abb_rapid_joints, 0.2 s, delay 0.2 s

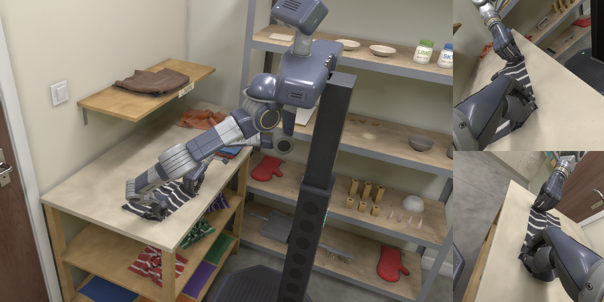R joints -52 5 33 75 33 -57 -64, 390 27 815, 2 5 -100, 34 94 5, 0, tips 15 41 123, 21 56 125, 4 55 125, -13 52 122, -27 53 109. L joints 47 64 -129 50 -35 54 60, 434 240 814, -1 -5 -100, 9 99 -5, 0, tips 16 -41 122, 21 -56 125, 4 -55 124, -12 -51 122, -27 -53 109. Torso joints 732. Base. Camera -207 1265 1837, 30 -81 -50, -92 -39 7
T_ROB_R: MoveAbsJ [-51.8,5.4,32.8,74.8,33.0,-56.9,-64.3], vmax, fine, tool0;
T_ROB_R: g_MoveTo 0.0;
T_ROB_R: Set_thumb [15.4,41.2,122.5];
T_ROB_R: Set_index [20.6,55.6,124.8];
T_ROB_R: Set_middle [4.3,55.0,125.0];
T_ROB_R: Set_ring [-12.7,51.5,121.9];
T_ROB_R: Set_little [-27.1,52.9,108.9];
T_ROB_L: MoveAbsJ [46.8,63.8,-128.8,49.5,-35.3,53.7,59.9], vmax, fine, tool0;
T_ROB_L: g_MoveTo 0.0;
T_ROB_L: Set_thumb [15.8,-41.3,122.1];
T_ROB_L: Set_index [20.8,-56.2,124.7];
T_ROB_L: Set_middle [3.7,-54.6,124.3];
T_ROB_L: Set_ring [-12.2,-51.5,122.1];
T_ROB_L: Set_little [-27.5,-53.2,109.3];
Set_torso [731.6];
Set_base [0.0,0.0,0.0];

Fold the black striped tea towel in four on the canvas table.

T_ROB_R: MoveAbsJ [-52.0,5.7,32.4,76.7,30.8,-58.9,-61.8], vmax, fine, tool0;
T_ROB_R: Set_thumb [16.4,47.3,120.5];
T_ROB_R: Set_index [20.6,50.6,122.8];
T_ROB_R: Set_middle [4.6,51.7,123.8];
T_ROB_R: Set_ring [-12.5,51.5,121.1];
T_ROB_R: Set_little [-27.0,52.9,108.9];
T_ROB_L: MoveAbsJ [47.1,65.8,-129.7,52.5,-36.0,52.0,62.1], vmax, fine, tool0;
T_ROB_L: Set_thumb [16.1,-46.3,120.3];
T_ROB_L: Set_index [20.3,-51.4,122.7];
T_ROB_L: Set_middle [4.2,-52.2,124.0];
T_ROB_L: Set_ring [-12.2,-50.9,121.6];
T_ROB_L: Set_little [-27.5,-52.5,109.3];
Set_base [0.2,0.0,0.0];
